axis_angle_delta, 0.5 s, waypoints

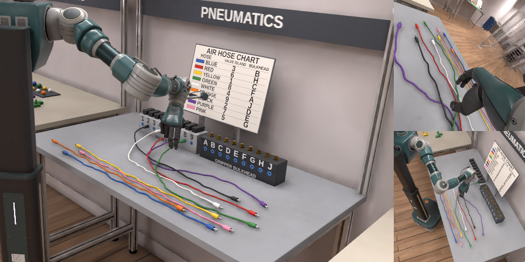R 71 -532 122, 0 0 -100, -99 16 0, 45, tips 15 17 125, 23 77 125, 6 77 125, -10 41 66, -21 39 59. Base. Camera -1499 -580 714, 95 -2 -32, 0 -100 6

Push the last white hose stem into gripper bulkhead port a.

position: 0.0 -0.1 0.0; rotation: 0.55 -0.81 -0.20 0.1; gripper: 4.5; thumb: 0.0 0.0 0.0; index: 0.0 0.1 0.0; middle: 0.0 0.0 0.0; ring: 0.0 0.0 0.0; little: 0.0 0.0 0.0
base: 3.0 -10.2 -15.6
